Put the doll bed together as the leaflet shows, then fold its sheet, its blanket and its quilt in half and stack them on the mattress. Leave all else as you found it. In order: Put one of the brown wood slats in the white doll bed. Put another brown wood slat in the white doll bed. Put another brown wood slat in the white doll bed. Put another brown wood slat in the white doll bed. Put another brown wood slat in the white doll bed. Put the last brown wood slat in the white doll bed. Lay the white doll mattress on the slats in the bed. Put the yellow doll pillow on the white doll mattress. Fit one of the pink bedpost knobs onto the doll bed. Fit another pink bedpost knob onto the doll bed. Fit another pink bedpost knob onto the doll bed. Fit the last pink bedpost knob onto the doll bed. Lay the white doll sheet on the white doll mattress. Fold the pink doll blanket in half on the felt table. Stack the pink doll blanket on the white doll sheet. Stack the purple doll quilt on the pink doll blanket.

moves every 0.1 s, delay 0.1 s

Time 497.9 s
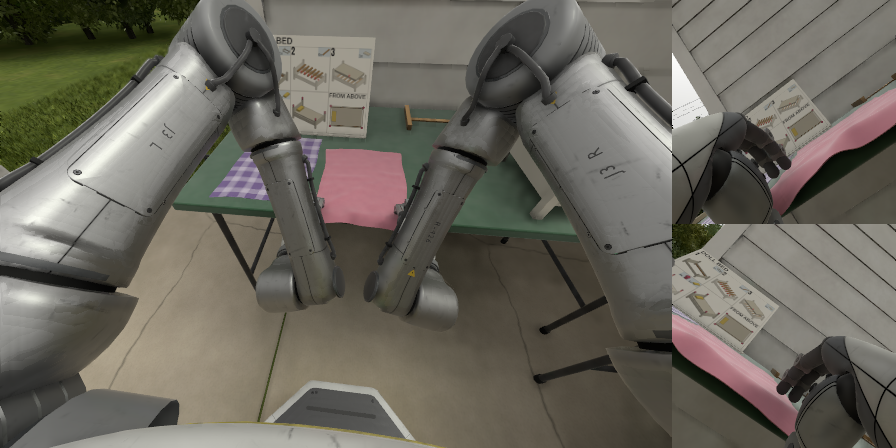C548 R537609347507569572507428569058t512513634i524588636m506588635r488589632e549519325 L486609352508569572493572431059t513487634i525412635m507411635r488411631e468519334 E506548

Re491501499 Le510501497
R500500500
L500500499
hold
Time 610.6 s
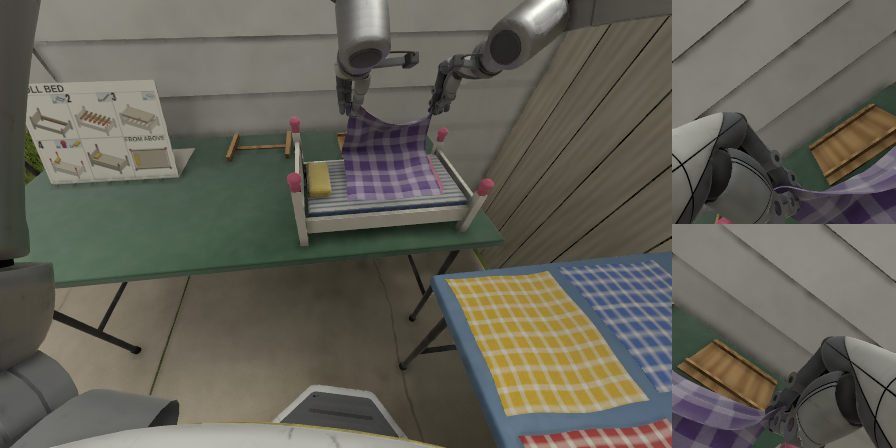C548 R561562403495597523489477597000t518546633i526555636m507546633r488551632e610495296 L508560397499597523511523403000t517458633i526449635m505451634r489449631e444481318 E506548

R499509489t504531484 L500510489499500499500t503472486e505500500
R500509489499500499500t504531484 L500510488t503472486e504502501
R501510488t504530484 L500510489t503472486
R500510488t504530484 L501510489t503472486
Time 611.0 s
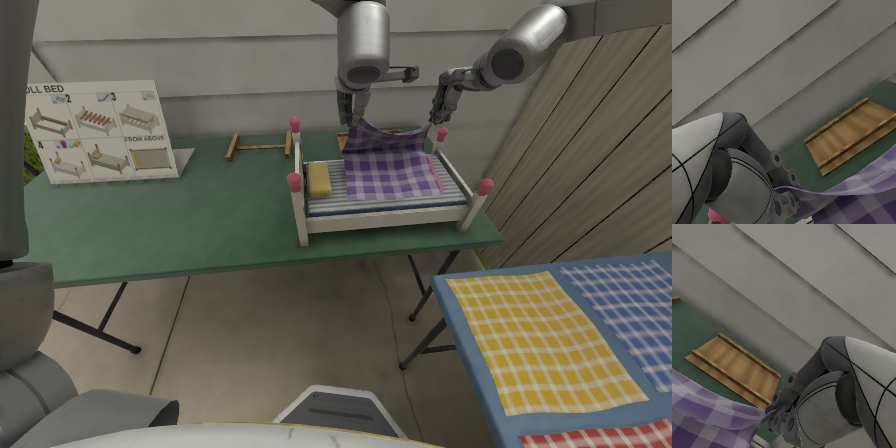C548 R562566399496597522488478597000t518546633i526555636m507547633r488551632e611493294 L509565393500598522511522403000t517458633i526449635m505451634r489449631e445480317 E506548

R500509489t504531484 L501510489t503472486
R500509489499500500500t504531484 L500511489499500500500t503472486
R500509489t504530484 L500511490t503472486
R500510489t504530484 L500510490t503472486
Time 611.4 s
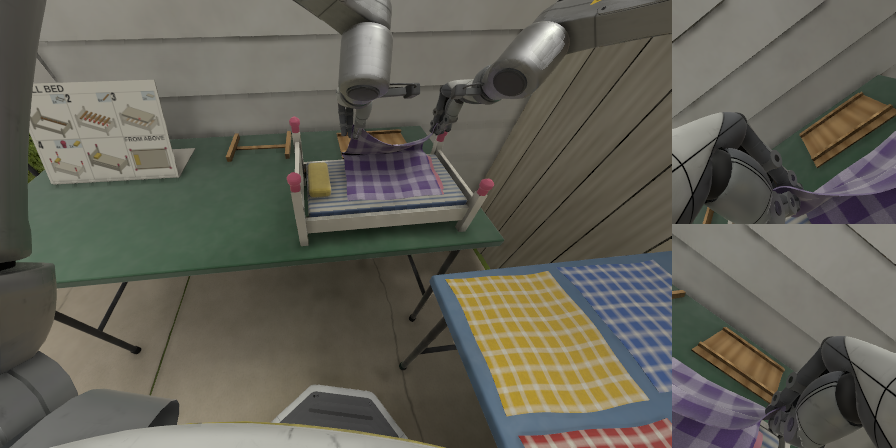C548 R562571394496598521488478597000t518546633i526555636m507547633r488551632e612492293 L510570389500598521511521403000t517458633i526449635m505451634r489449631e447480317 E506548

R500510490t504530484e504506501 L500510490t503472486
R500509490499501500500t504531484e507509502 L500509490t503472486
R500509490t504531484e505508502 L500509492499500500500t503472486
R500509491t504530484e502504502 L500510492t503472486
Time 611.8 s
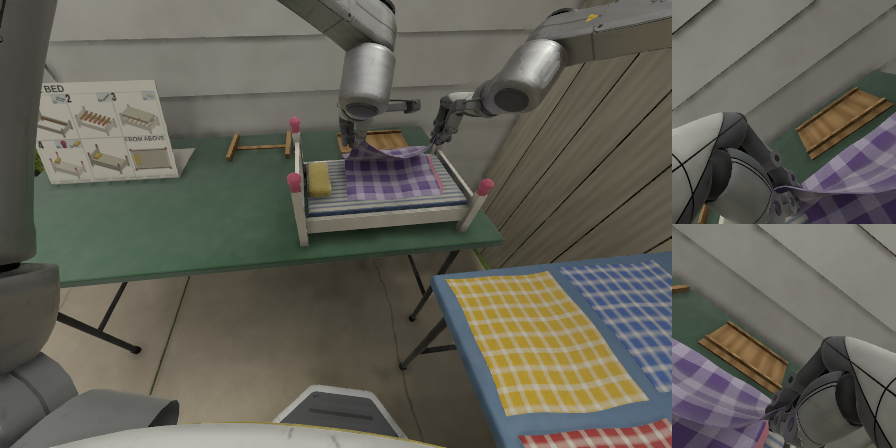C548 R563576390496598521489479597000t518546633i526555636m507547633r488551632e614494292 L510575385500598521511521403000t517458633i526449635m505451634r489449631e448481317 E506548

R499509492t504530484 L499510492t503472486
R499508492t504530484 L499509492t503472486
R500509491499500499500t504531484 L500509492t503472486
R500509492t504531484 L500509492499500500500t503472486
